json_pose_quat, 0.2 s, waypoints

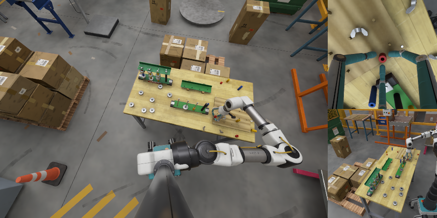R 297 -516 31, 1 0 -100, -9 100 0, 34, tips 0 -23 199, 20 11 200, -20 12 199. Base. Camera 40 -20 1044, 36 -4 -93, -13 -99 -1
{"arm": {"position": [0.297, -0.516, 0.031], "rotation": [0.004, -0.044, 0.999, 0.000], "gripper": 0.034, "thumb": [0.000, -0.023, 0.199], "index": [0.020, 0.011, 0.200], "middle": [-0.020, 0.012, 0.199]}, "base": [0.000, 0.000, 0.000]}

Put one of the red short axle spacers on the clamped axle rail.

{"arm": {"gripper": 0.026, "thumb": [0.000, -0.019, 0.199], "index": [0.015, 0.008, 0.199], "middle": [-0.016, 0.009, 0.199]}}
